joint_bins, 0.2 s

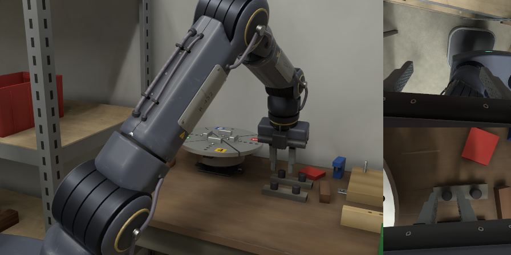R joints 13 30 -7 80 -15 50 -8, 556 -400 44, 24 -2 -97, -8 -100 0, 31. L joints -21 -23 -2 108 -20 101 16, 230 266 251, 0 0 -100, 0 -100 0, 110. Torso joints 437. Base. Camera -397 -490 414, 91 31 -28, 33 -94 1

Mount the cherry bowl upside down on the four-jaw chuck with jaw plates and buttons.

129 130 128 132 128 121 128 0 128 128 128 128 128 128 128 255 128 128 128 128
